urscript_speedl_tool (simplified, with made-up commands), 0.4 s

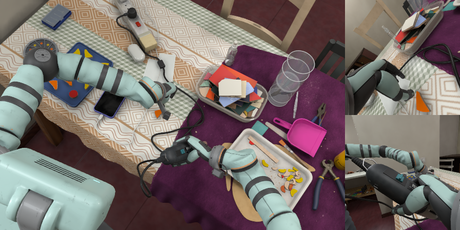R 64 1005 364, -82 53 -23, -37 -18 91, 13, tips 8 14 106, 16 45 102, 4 34 92. L 56 1114 594, 0 100 0, -60 0 -80, 21, tips 13 -17 104, 13 -63 105, 5 -36 63. Base. Camera 1155, 6 90 44, 100 -7 0

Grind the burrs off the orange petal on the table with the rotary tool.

right: speedl(in_tool([0.000, 0.000, 0.000, 0.00, 0.00, 0.00]), a=5)
right: rq_move(254)
right: set_thumb([0.000, 0.000, 0.000])
right: set_index([0.000, 0.000, 0.000])
right: set_middle([0.000, 0.000, 0.000])
left: speedl(in_tool([-0.006, 0.034, 0.006, 0.01, 0.01, 1.10]), a=5)
left: rq_move(214)
left: set_thumb([-0.001, -0.002, -0.001])
left: set_index([0.001, 0.009, -0.001])
left: set_middle([0.000, 0.000, -0.003])
set_base([0.000, 0.000, 0.000])
